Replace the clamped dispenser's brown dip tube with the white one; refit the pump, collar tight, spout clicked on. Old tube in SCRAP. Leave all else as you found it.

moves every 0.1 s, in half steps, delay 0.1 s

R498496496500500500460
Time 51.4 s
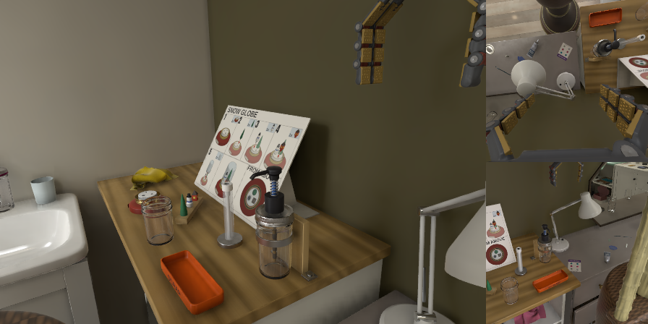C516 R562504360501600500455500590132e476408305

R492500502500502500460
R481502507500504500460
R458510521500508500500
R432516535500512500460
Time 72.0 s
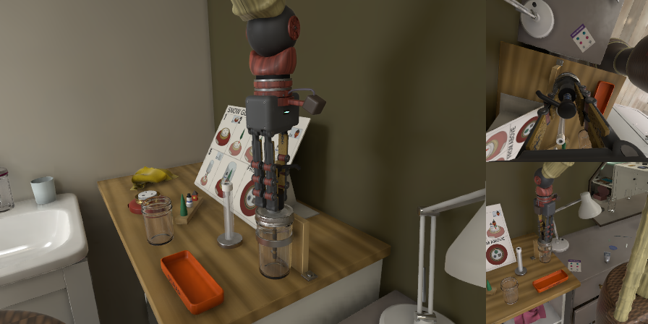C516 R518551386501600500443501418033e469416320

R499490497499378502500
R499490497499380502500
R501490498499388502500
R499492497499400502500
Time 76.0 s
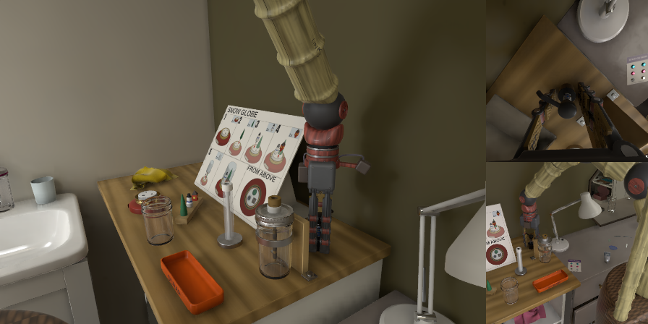C516 R544584407500600500477500403048e494446346

R498410496
R499410497
R499424497502502501494
R501436498507508504500
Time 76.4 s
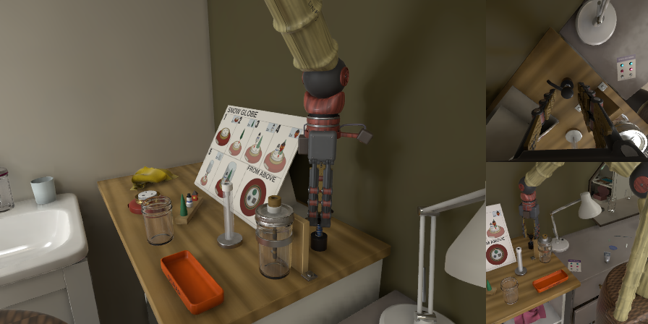C516 R544567406500600500476500403048e489436341

R501432498513518509500
R495412492524532515500
R489396484529542521500
R480396468533548526500
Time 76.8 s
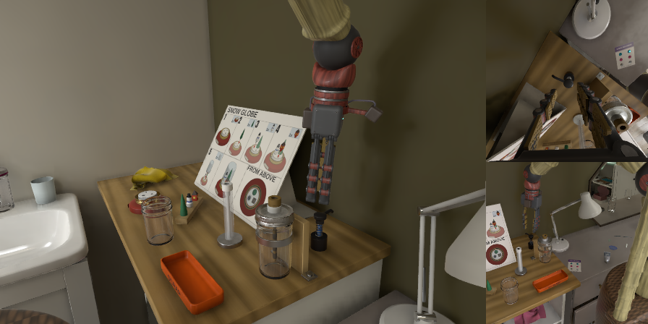C516 R543551406493599515457511410042e486427330

R468416451532548532500
R455450430529546533500
R445480412526542533500e481466426
R436500399524540537500e483474430
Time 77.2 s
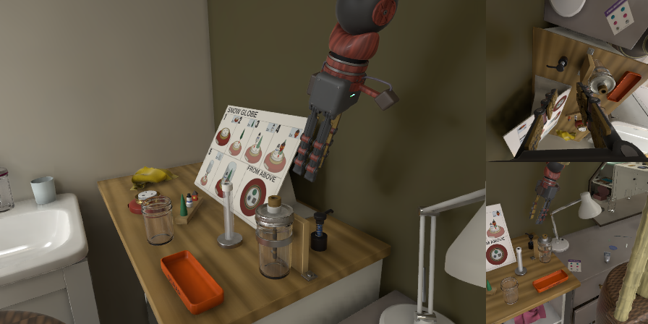C516 R537540396482592536432515428042e482419317

R435504401523538539500e488484437
R442514424519532536500e499500457
R454518453515526531500e512510477
R470520483511518524500e523516498
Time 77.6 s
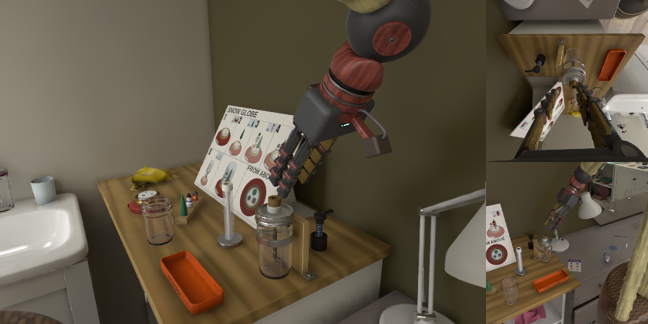C516 R524543378472578557413505451042e478415303

R485516497505510515500e523514505
R492508502e516510508
Re508504505
R498496496500500500500
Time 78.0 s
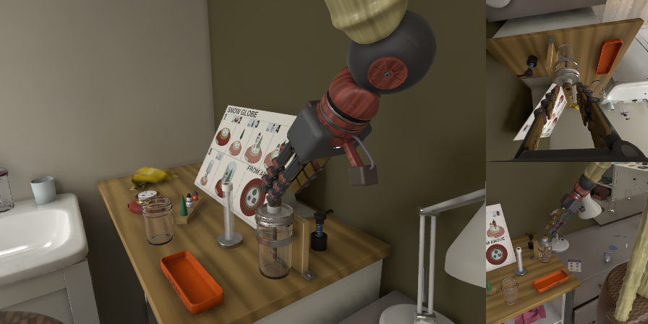C516 R522546378470574560411500455042e481417303

hold
R499496497
hold
hold
hold
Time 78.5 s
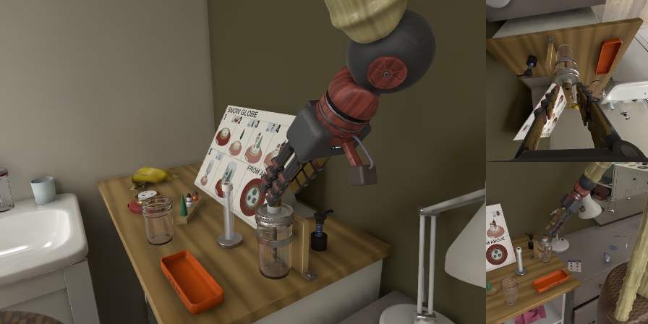C516 R522545378470574560411499455042e481417303

R496504502500500500494
R492514509
R487522516
R488524518
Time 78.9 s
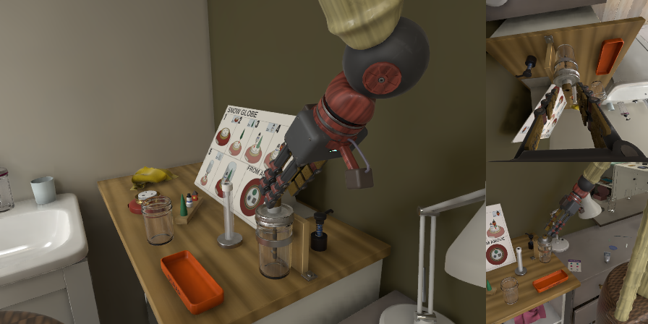C516 R521547380470574559411499455042e481417304

R490520515
R492514509
hold
hold
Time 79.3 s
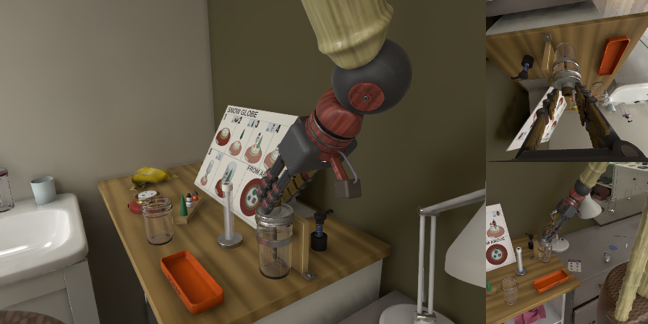C516 R519552383470574559411499455036e483420307

R499496497
R499496497501500498479
hold
R499496497
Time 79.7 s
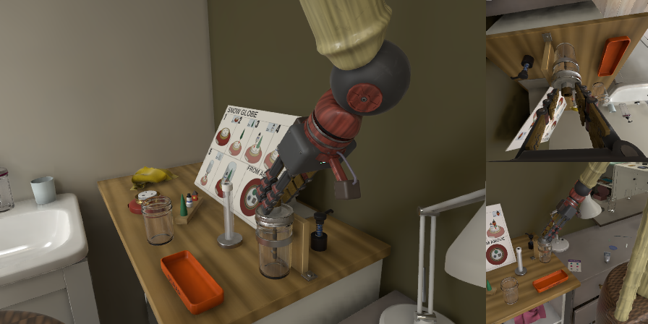C516 R519552383470574560411500455036e483420307

hold
hold
hold
hold
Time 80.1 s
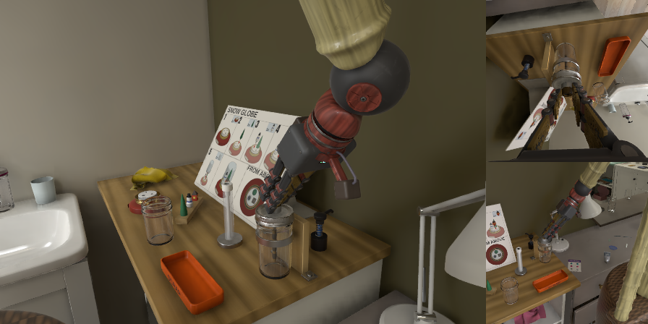C516 R519552383470574560411500455022e483420307

hold
R499496497500500500493
hold
hold
hold
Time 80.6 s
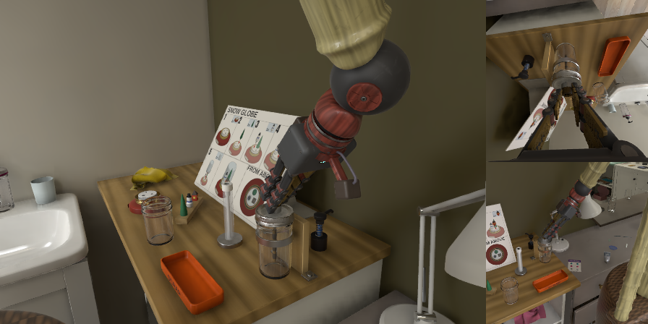C516 R520552383470575560411500455020e483420307

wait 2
R498488499
R498478499
R499458497
R498442496
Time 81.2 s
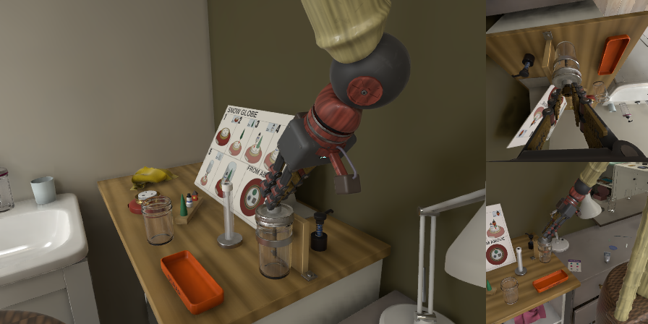C516 R520549383470575560411500455020e482419307

R499412497
R499390497
R501376498
R498384499
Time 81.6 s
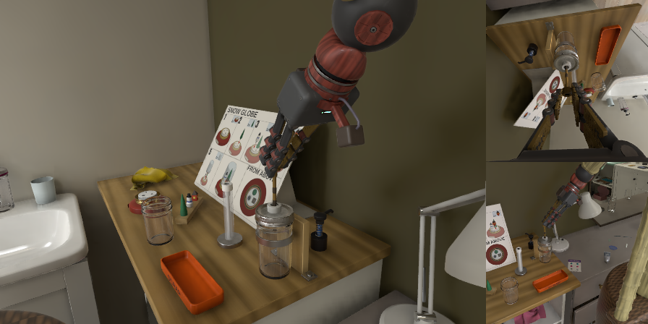C516 R519529383471575560410500455020e470410300

R490408501497500501500
R475436503491498496500
R441472510480498490500
R414494516471498482500
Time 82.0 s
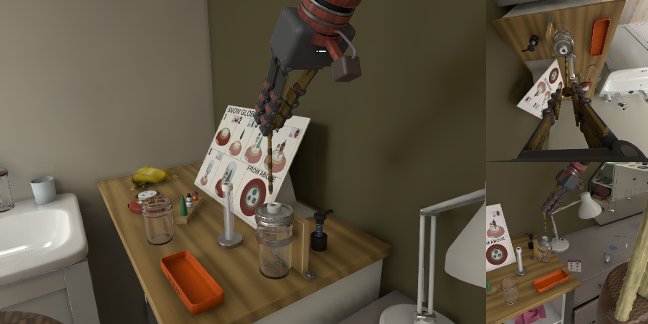C516 R515515384473579554411500455020e460405295

R391514518465498477500
R387520517461496475500
R388524518460496477500
R393526519459496478500
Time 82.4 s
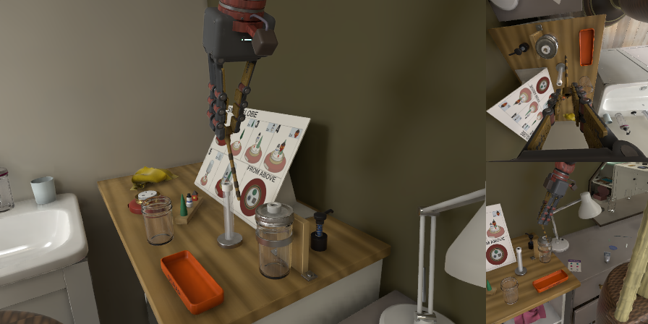C516 R495519388485593534412503453020e450403293

R399540516458496477500
R410556513456496476500
R431576508454498475500
R450592503454498475500
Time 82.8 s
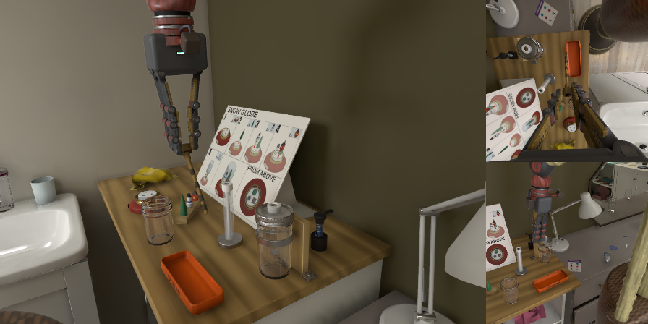C516 R474530392503600501414503450020e447405307

R468604498456498476500
R482608495456496476500
R493612493458496477500
R497610493461498479500
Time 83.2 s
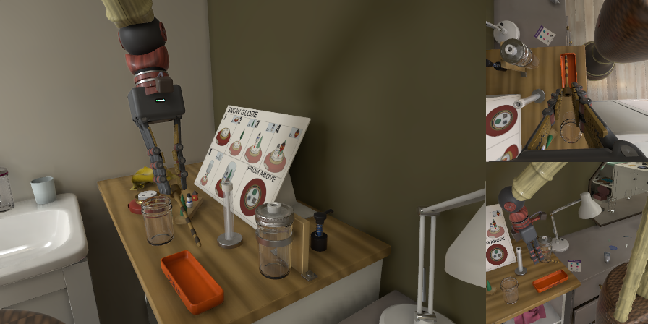C516 R470550393518595473415502447020e447413328

R500592493470498483500
R500568493477498488500
R500540493487498491500
R499522494492500495500
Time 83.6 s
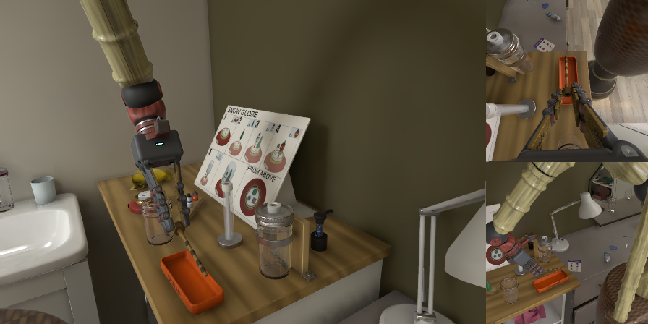C516 R470567392528584455415500447020e445429352

hold
R499500497
hold
hold
R496510500
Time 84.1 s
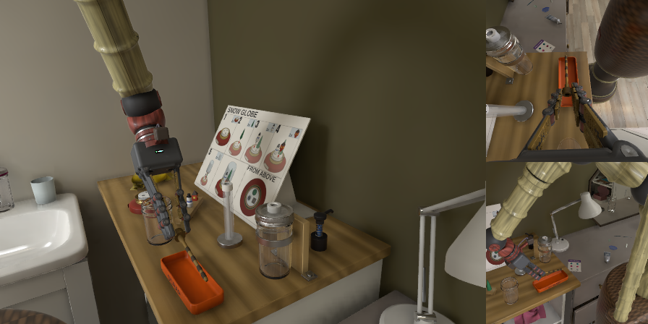C516 R470570392530583453416500446020e445433356

R493522500
R491534499
R492536497
R493532496
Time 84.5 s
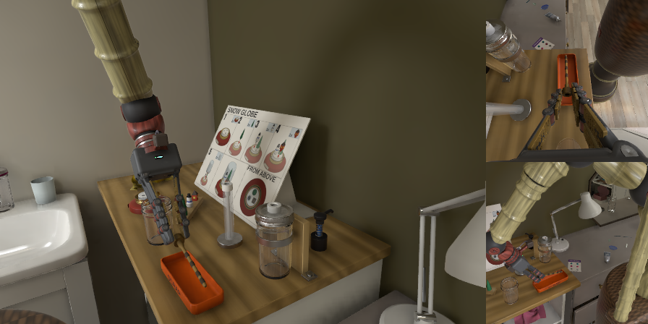C516 R469575392530583452415500447020e444437359

R498522496502498501510
hold
R499500497
hold
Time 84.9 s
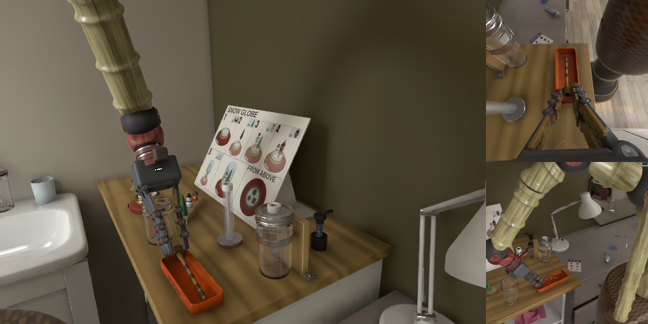C516 R468579392530583453416499446020e444439360

hold
hold
hold
hold
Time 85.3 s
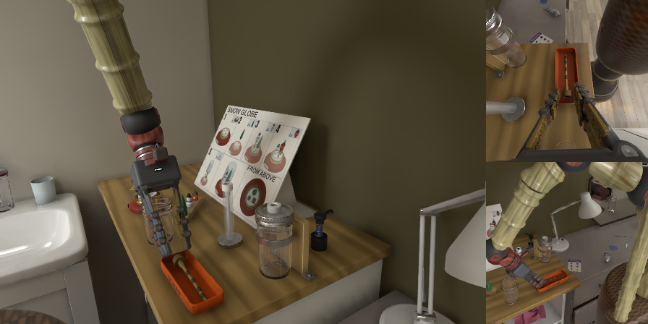C516 R468579392530583453416499446030e444438360

hold
hold
hold
R499484497
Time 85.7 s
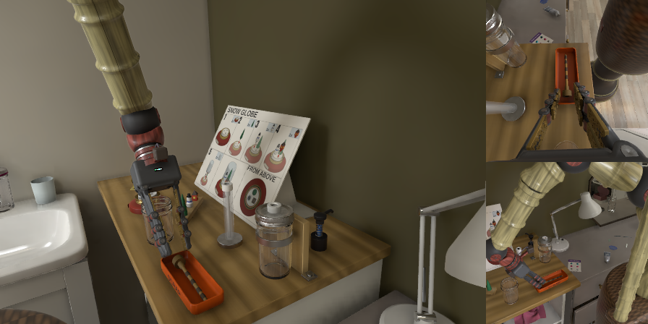C516 R468579392530583453416499446030e444438360

R499470497500500500511
R499454497503498502500
R499444497507496507500
R502418501512490515500
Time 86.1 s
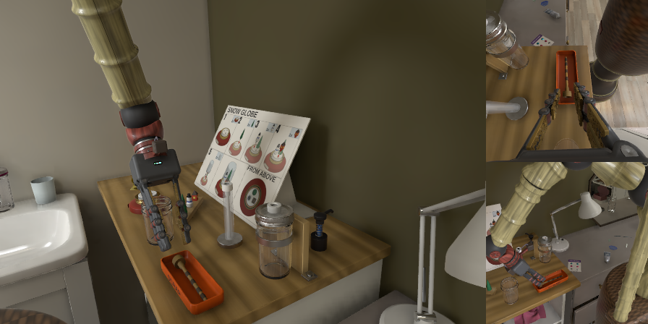C516 R468573392529584454416499445030e444433355

R507394504516484520500
R516380515520480525500
R530380524523478527500
R551398543525478528500
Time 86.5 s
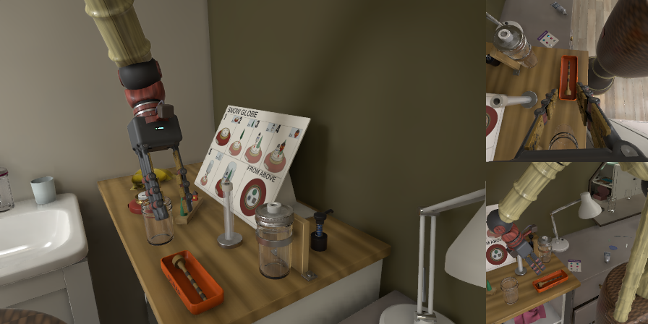C516 R470556394523591466422496437041e446421341

R569420559526476526500
R585458572525476524500
R590488575525478521500
R575518558522480517500
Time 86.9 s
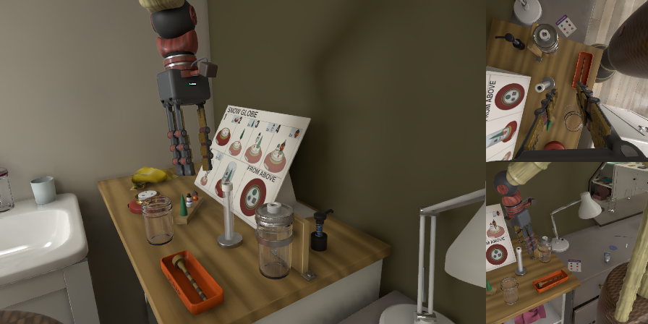C516 R483540405509599485435495424041e453414330

R552532541520484513500
R522532517515490507500
R507522504509494501500
hold
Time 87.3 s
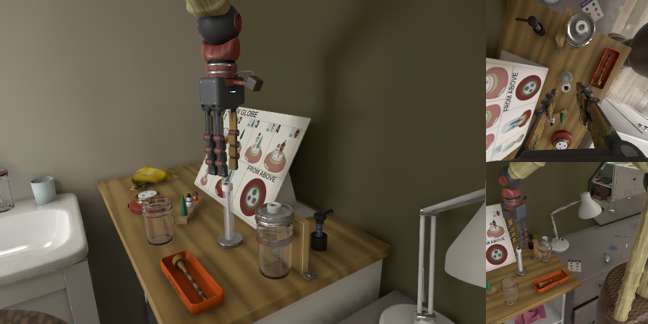C516 R495545414500600498444498417041e461417334

hold
R499498497502500501500
R499500497
hold
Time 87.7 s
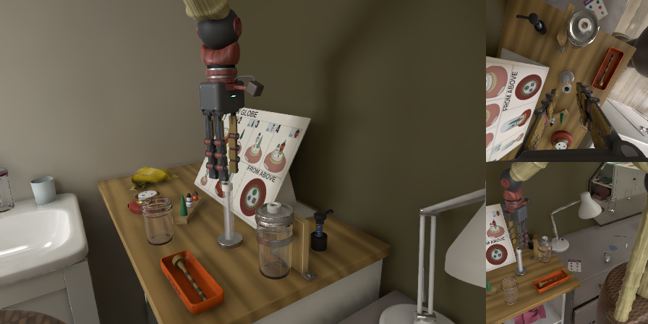C516 R495547414500600500445500417041e461418334

hold
hold
hold
R498504496500500500495
R499516497
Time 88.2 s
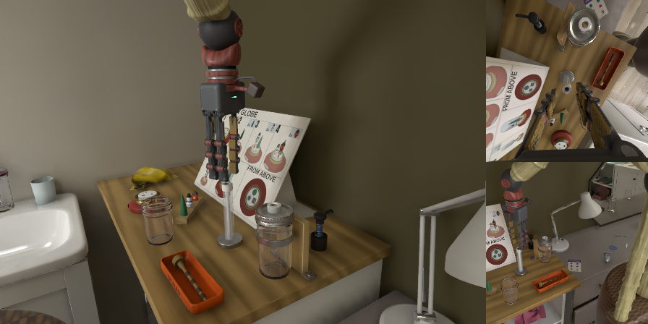C516 R495547414500600500445500417041e462418334

R499526497
R499528497
R498522496
R498514496
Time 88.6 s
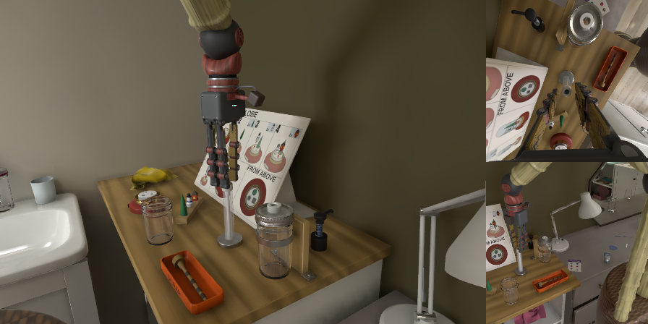C516 R495552414499600500445500417036e463419336

R498506496
hold
hold
R499496497500500500479
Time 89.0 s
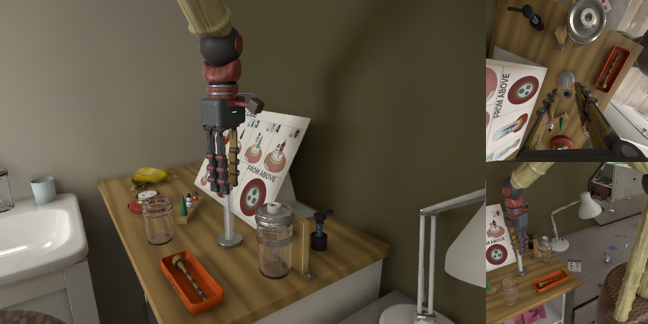C516 R494554414499600500445500417036e463420337

hold
hold
hold
hold
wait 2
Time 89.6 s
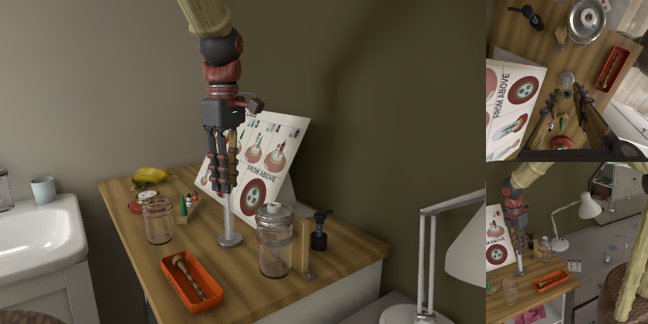C516 R494554414499600500445500417022e463420337

hold
hold
R499496497500500500493
hold
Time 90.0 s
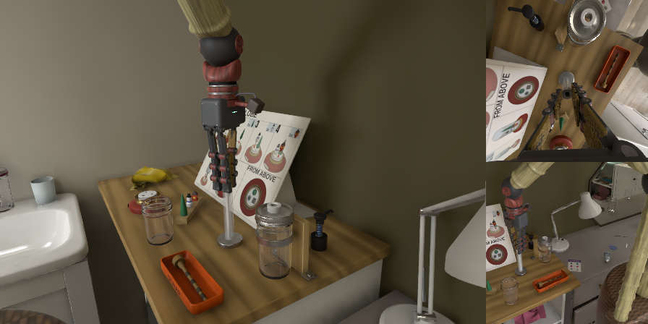C516 R494554414499600500445500417020e463420337

hold
hold
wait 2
R498484496
R498466496
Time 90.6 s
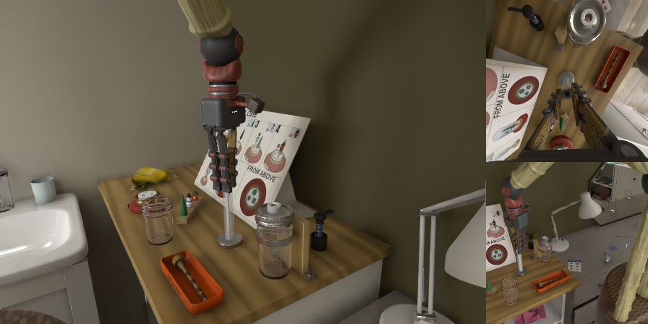C516 R495554414499600500445500417020e463420337

R498436499
R499410497
R500386500
R499378497
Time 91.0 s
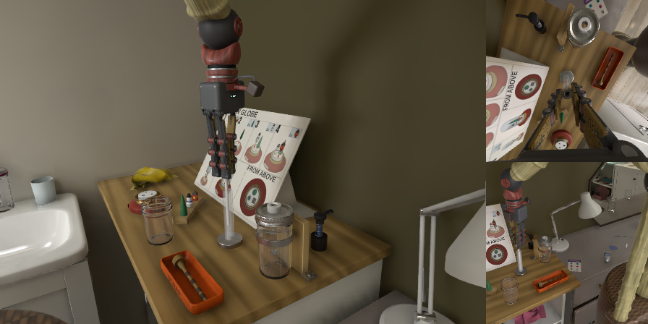C516 R494544414500600500445500417020e461416333

R501390498
R502412497500496500500
R513434484500484500500
R525446469500470500500
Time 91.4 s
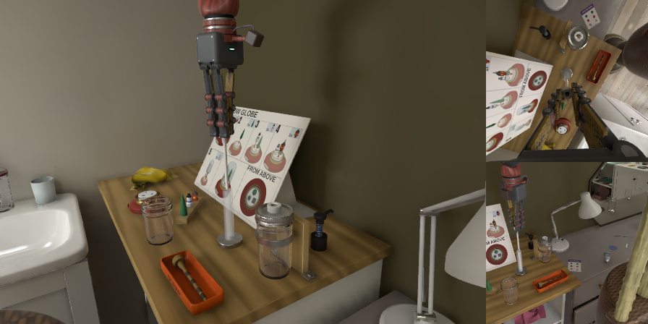C516 R495521414500600501446500416020e458410324

R547460438500458500500
R567476415500450500500
R580490399500448500500
R580500402498448499500
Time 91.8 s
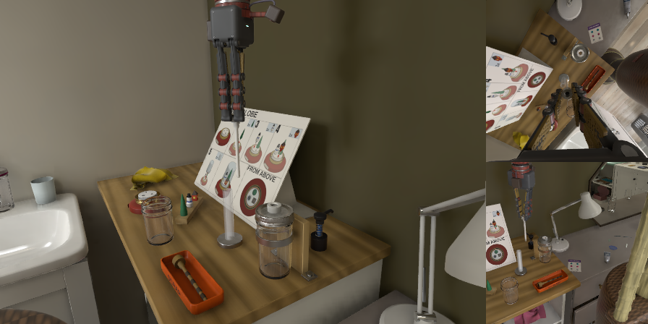C516 R505515401499600501474501404020e459407314

R564512420498454499500
R547520442498462499500
R524522466498474499500
R511518483499484497500
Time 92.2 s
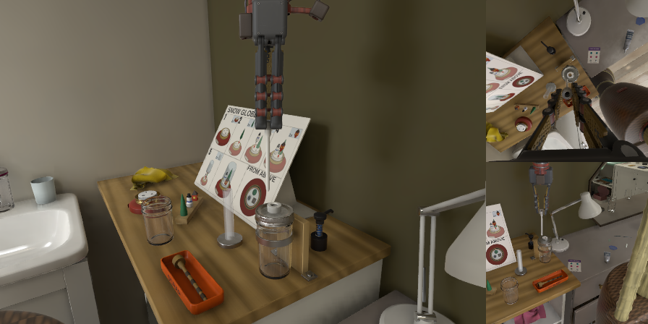C516 R517517388499600501501501400020e460406310

hold
hold
R498496496500500500500
hold
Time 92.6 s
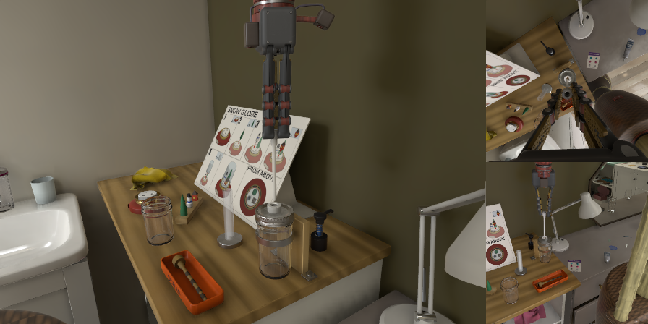C516 R518520386500600500508500400020e461406310

hold
hold
R500504496
R500512493
